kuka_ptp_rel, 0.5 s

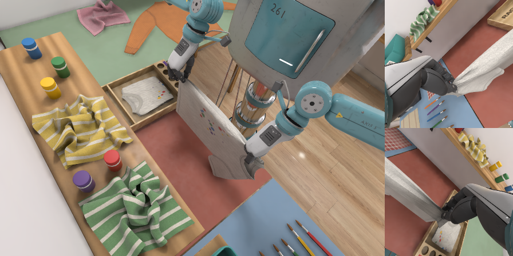R joints 36 44 -60 136 27 -102 78, 328 -169 297, -18 2 -98, 97 -14 -18, 0, tips 15 36 125, 22 49 125, 5 50 125. L joints 69 48 -92 127 41 -77 77, 373 152 297, -18 2 -98, -97 14 18, 1, tips 16 -35 125, 22 -51 126, 4 -51 125. Torso joints 490. Base. Camera 732 179 866, -44 -29 -85, -69 71 11

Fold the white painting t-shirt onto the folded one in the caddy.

R: PTP_REL {A1 -1.43, A2 -0.24, A3 -1.74, A4 -5.28, A5 -4.45, A6 5.87, A7 -1.49}
L: PTP_REL {A1 -1.73, A2 -1.90, A3 -2.25, A4 -5.48, A5 -4.42, A6 4.71, A7 -0.15}
L: GRIP(0.0)
